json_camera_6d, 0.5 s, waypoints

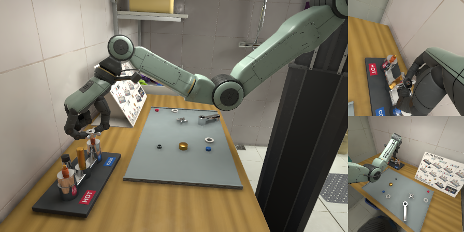R -240 58 616, -4 91 42, -76 24 -61, 10, tips 22 35 129, 24 74 131, 8 54 76, -13 52 68. Base. Camera 456, 5 -91 -41
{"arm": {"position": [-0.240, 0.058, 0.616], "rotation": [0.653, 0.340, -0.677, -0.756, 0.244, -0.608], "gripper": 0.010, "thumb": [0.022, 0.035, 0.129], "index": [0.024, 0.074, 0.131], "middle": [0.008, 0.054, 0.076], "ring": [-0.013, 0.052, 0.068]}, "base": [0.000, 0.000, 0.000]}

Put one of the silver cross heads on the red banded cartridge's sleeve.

{"arm": {"position": [-0.273, 0.098, 0.528], "rotation": [0.636, 0.345, -0.690, -0.770, 0.224, -0.598], "gripper": 0.000, "thumb": [0.023, 0.045, 0.125], "index": [0.026, 0.063, 0.125], "middle": [0.008, 0.054, 0.076], "ring": [-0.013, 0.052, 0.068]}, "base": [0.000, 0.000, 0.000]}
